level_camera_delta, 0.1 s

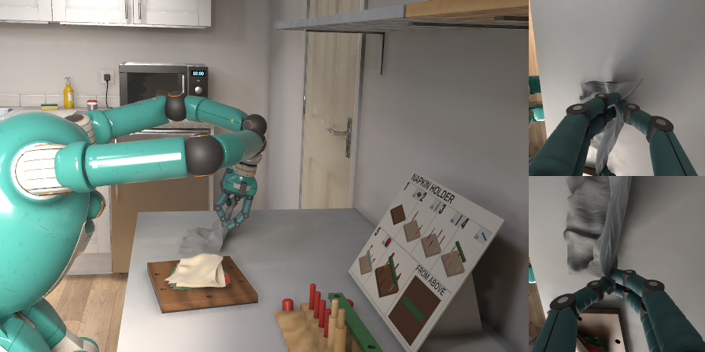R -79 484 1555, -23 97 4, 96 22 18, 0, tips 0 -15 144, 12 -2 145, -12 -2 146. L -89 463 1727, -29 96 4, 94 28 18, 0, tips 0 7 145, 12 -3 147, -12 -3 147. Base. Camera 559, 1 22 98, 100 -3 0

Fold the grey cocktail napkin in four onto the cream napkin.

R512511502498500501500t500512495i500491496m500492495 L515514504499499502500t500482491i500514493m500516492 B500500500
